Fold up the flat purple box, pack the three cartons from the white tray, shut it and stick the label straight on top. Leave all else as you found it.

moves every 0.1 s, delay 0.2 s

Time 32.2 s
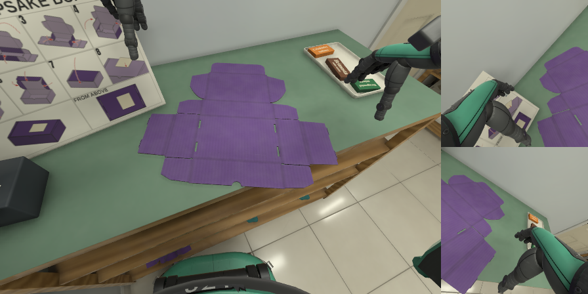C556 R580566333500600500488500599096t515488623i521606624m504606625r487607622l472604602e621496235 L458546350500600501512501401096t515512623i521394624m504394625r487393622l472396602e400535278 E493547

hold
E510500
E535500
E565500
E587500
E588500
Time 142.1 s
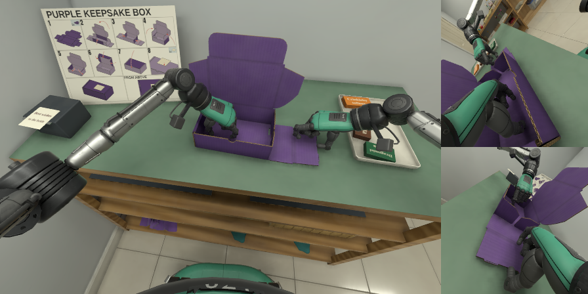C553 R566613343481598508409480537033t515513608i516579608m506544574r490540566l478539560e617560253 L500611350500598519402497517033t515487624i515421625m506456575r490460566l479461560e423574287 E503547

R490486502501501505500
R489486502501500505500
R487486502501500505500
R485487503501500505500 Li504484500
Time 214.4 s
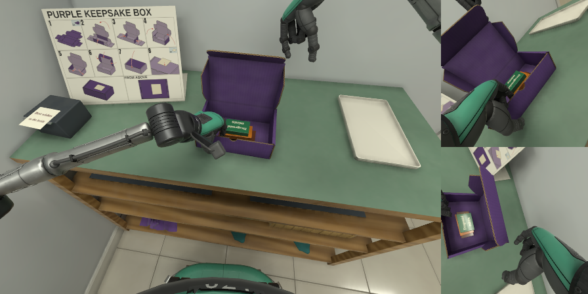C553 R545554365534591476458537583043t515507625i515587626m506543575r490540566l478539560e585533295 L496604336508599514444516418025t515481624i516425626m506457573r490460566l478461560e400568276 E503547

R455509515495477486500
R459512513496481488500
R466515511498487492500e457492501
R479513507499493496500e474494499
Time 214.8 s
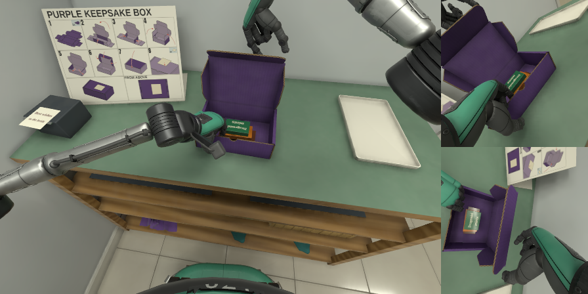C553 R528556371559579485443554562043t515507625i515587626m506543575r490540566l478539560e562527301 L496604336508599514444516418025t515481624i516425626m506457573r490460566l478461560e400568276 E503547

R492506504
R499502503
hold
hold
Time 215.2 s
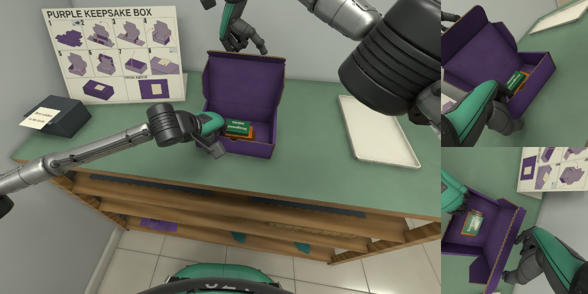C553 R519560373567574492441560554043t515507625i515587626m506543575r490540566l478539560e549524300 L496604336508599514444516418025t515481624i516425626m506457573r490460566l478461560e400568276 E503547

L500501502500500500500
hold
hold
Lm500499506
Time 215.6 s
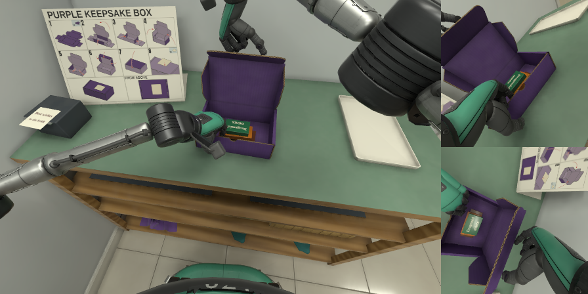C553 R519560373567574492441560554043t515507625i515587626m506543575r490540566l478539560e549524300 L496604336508599514444516419025t515481624i516425626m506458576r490460566l478461560e400567276 E503547

Lm500499505
L500500500500500500500m500499504
Lm499499502
hold
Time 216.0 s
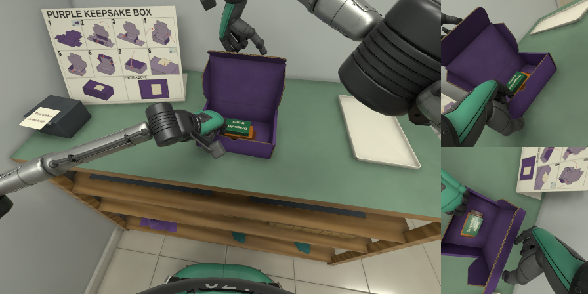C553 R519560373567574492441559554043t515507625i515587626m506543575r490540566l478539560e549524300 L496603337508599515444517419025t515481624i516425626m506458579r490460566l478461560e400567276 E503547

Lm500499500
Lm500499499
L500500500500500500500
Lm500500499
Lm500500498
Lm500500497
R499500498501499501500 Lt500504500i499497500
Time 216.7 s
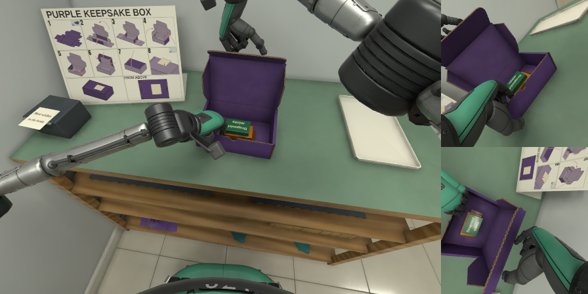C553 R519560373567574492440560554043t515507625i515587626m506543575r490540566l478539560e549524300 L495603336508599515444517419025t515481624i516425626m506457578r490460566l478461560e399567276 E503547

R497502492504497506500 Lt500509500i499491500m500500498
R497503485508495511500 Lt500513500i500487500
R498503480509497512500
R497504478508500512500 Lt500506500
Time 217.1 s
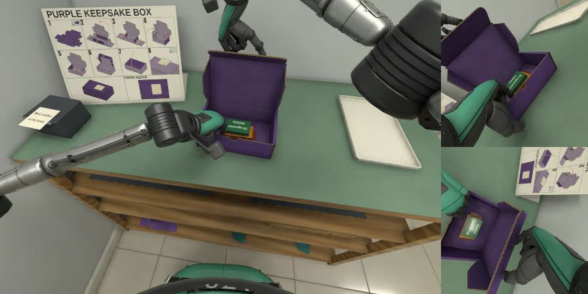C553 R518561371563578497436554554043t515507625i515587626m506543575r490540566l478539560e555526300 L496603336508599515444517419034t515487624i515419626m506457575r490460566l478461560e400567275 E503547

R496506478507503510500
R496506478506506509500t502501500 L499498499498500500500
R497507479505507509500 L498491496496500500500
R497506481505506508500 L494483495497501500500
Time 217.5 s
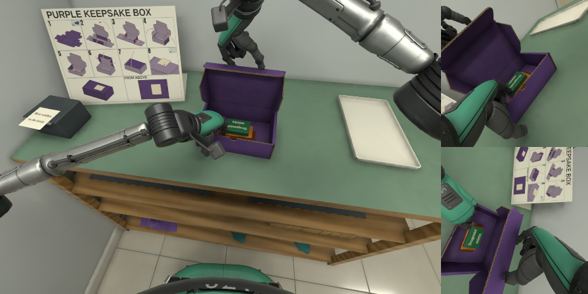C553 R515562363550586507429536561044t513506625i515587626m506543575r490540566l478539560e572534298 L495603336508599515444517419046t515495624i515412626m506457575r490460566l478461560e399567276 E503547

R498506485504504506500t504502500 L481476500498508501500
R498505490502503504500 L467473507499517501500
R498505493502502503500 L455479515499524500500
R498505493502501503500 L450488522500527499500
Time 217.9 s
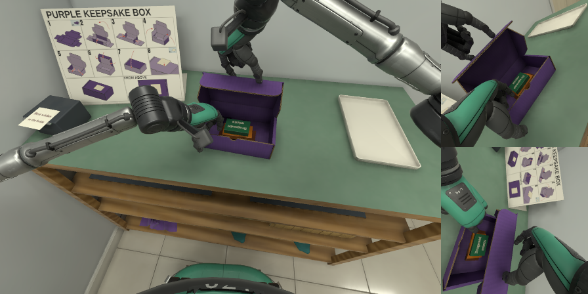C553 R514565356541591510431524568043t514506624i515587626m506543575r490540566l478539560e580539295 L490595335508599511438513423046t515495624i515411626m506457575r490460566l478461560e396563275 E503547

R499505494502501503500t503502500 L454492529501529499500
R500504494502501503500 L463494535503529500500
R499505494502501503500t504503500 L479497543506528500500
R500505494503502503500e508502496 L492500549509528501500
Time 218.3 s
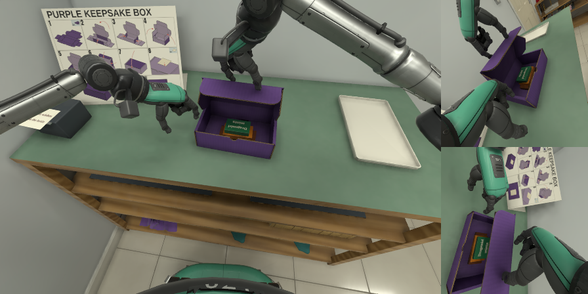C553 R514566353538592512431519570044t515506624i515587626m506543575r490540566l478539560e584542294 L471590345511599507413513453046t515495624i515411626m506457575r490460566l478461560e387552270 E503547

R500505494503502503500 L503502554511527501500
R500505494502501503500 L508503555512525501500
R499505495501501503500t502503500 L509504546510520501500
R499504497501501503500 L509503535509515502500
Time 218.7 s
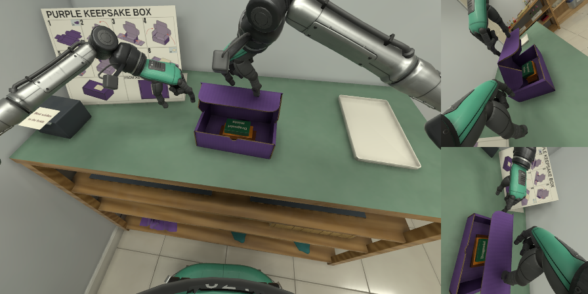C553 R513568351534593515432514572044t516506624i515587626m506543575r490540566l478539560e587543292 L468590367515598515402516494046t515495624i515411626m506457575r490460566l478461560e400555284 E503547

R499503497502501502500 L508503530508513502500
R500503497502501502500t501504500 L512504527507512501500
R500505496502501503500 L532509516505510501500
R500506495502501503500 L552515504504507502500
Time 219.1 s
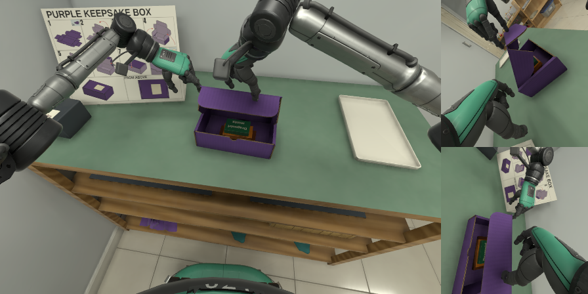C553 R513569349531594516432510573043t516507624i515587626m506543575r490540566l478539560e589545291 L472591382518596522403514519046t515495624i515411626m506457575r490460566l478461560e421551298 E503547

R500506494502501503500t501503500 L562518494
R500505494503502504500 L561518488e519511499
R499506494503502504500t500502500 L551514488
R499506495502501503500 L538510490
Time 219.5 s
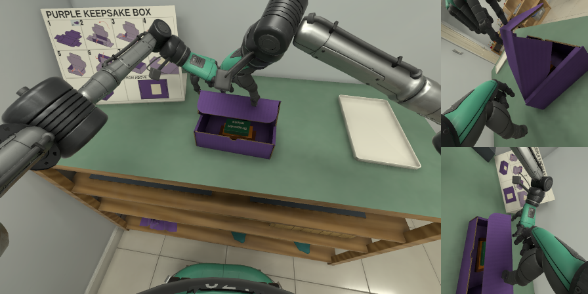C553 R512571347528594519433505574042t516508624i515587626m506543575r490540566l478539560e591547289 L494597383519595524405512528046t515495624i515411626m506457575r490460566l478461560e439549303 E503547

R500504498501501502500 L520506495
R500502500 L506502499
Rt502501501 L500500500
Rt502500501
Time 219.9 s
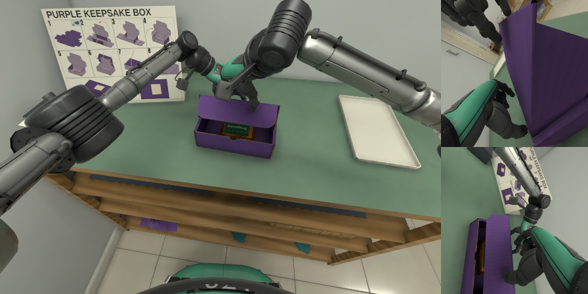C553 R512573345524595521435500576041t515508624i515587626m506543575r490540566l478539560e593549287 L508601380519595525405511527046t515495624i515411626m506457575r490460566l478461560e445552302 E503547

hold
Rt502500500
R500501500501499501500t502500500
R501505499506498505500 L499500496500501500500
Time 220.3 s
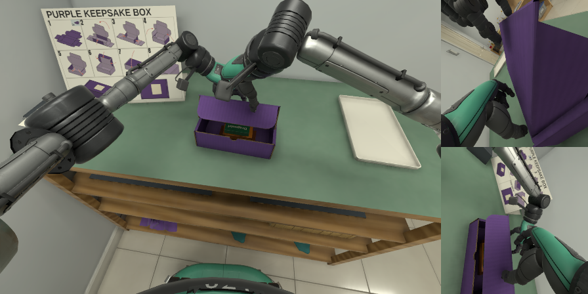C553 R512573345524595520435500576042t516507625i515587626m506543575r490540566l478539560e593549287 L508601380519595525405512527046t515495624i515411626m506457575r490460566l478461560e445552302 E503547

R501510497510497509500 L498500493
R502513496513496511500 L498500494500501500500
R502513496513495511500
R502513497513492509500t500504500
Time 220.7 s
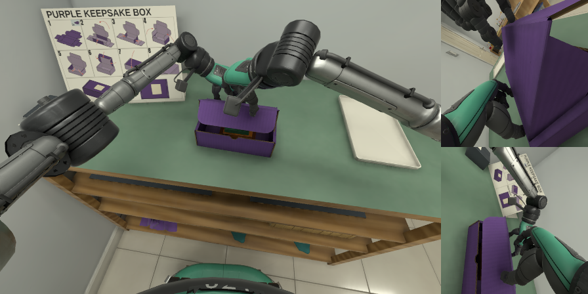C553 R512576345516594530433488573045t518504624i515587626m506543575r490540566l478539560e597552283 L507601378519595525405512528046t515495624i515412626m506457575r490460566l478461560e442553302 E503547

R501513498514490507500t499506500
R501515497514489505500
R501516497513489505500t498509501
R501517496511490504500t497510501 Li502498500
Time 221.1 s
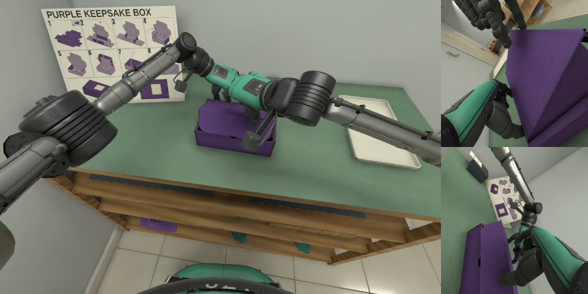C553 R512580344500588548428467561049t521501624i515587626m506543575r490540566l478539560e606557273 L507601378519595525405512528046t515495624i514412625m506457575r490460566l478461560e441553302 E503547

R500518495509493504500t495511500
R500517495504498502500t493513500 Li503497500
R498516496499502500500t493513500 L501501499
R497512497493506496500 Li504497500
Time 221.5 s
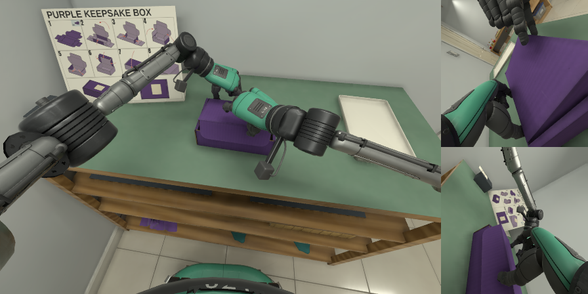C553 R511587341490581558424456548046t522503624i515587626m506543575r490540566l478539560e611561264 L507601378519595525405512528046t515495624i513413625m506457575r490460566l478461560e441553302 E503547

R496509497488508492500t495508500
R495505497484508489500t496505500e481495529 Li503497500
R495504498481508487500t497502500
R496504498481508485500t498500500
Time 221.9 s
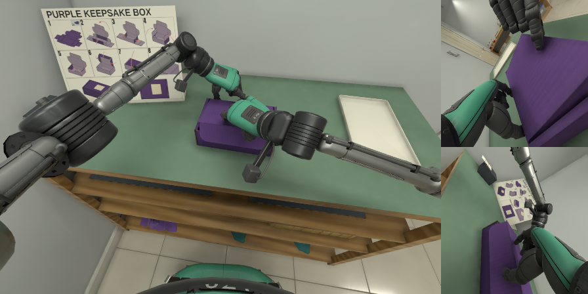C553 R510592338502588547426469560038t516512624i515587626m506543575r490540566l478539560e608564266 L507601378519595525405512528046t515495624i515411625m506457575r490460566l478461560e441553301 E503547

R497505498481508484500t499499500
R498507499482508485500t500495500
R498507499485507486500t500494500 Li501500500
R501508499490505491500 Li500501500
